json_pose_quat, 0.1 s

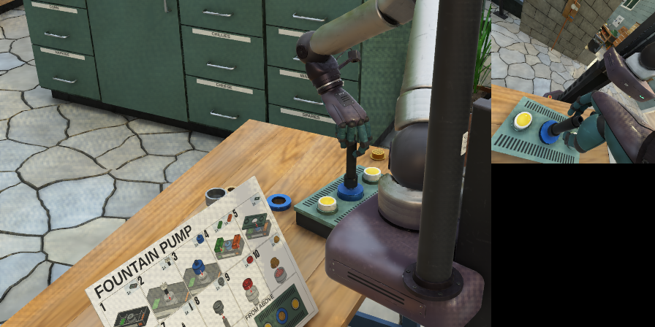R 382 -246 181, 0 0 -100, -99 17 0, 31, tips 15 24 124, 24 70 125, 6 70 125, -10 40 66, -21 39 60. Base. Camera -495 982 1017, 61 -61 -50, -73 -68 -4
{"arm": {"position": [0.382, -0.246, 0.181], "rotation": [0.001, -0.645, 0.764, 0.001], "gripper": 0.031, "thumb": [0.015, 0.024, 0.124], "index": [0.024, 0.070, 0.125], "middle": [0.006, 0.070, 0.125], "ring": [-0.010, 0.040, 0.066], "little": [-0.021, 0.039, 0.060]}, "base": [0.000, 0.000, 0.000]}

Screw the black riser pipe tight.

{"arm": {"rotation": [0.001, -0.645, 0.765, 0.000], "gripper": 0.022, "thumb": [0.015, 0.029, 0.124], "index": [0.024, 0.065, 0.125], "middle": [0.006, 0.066, 0.125], "ring": [-0.009, 0.040, 0.065], "little": [-0.020, 0.038, 0.059]}}
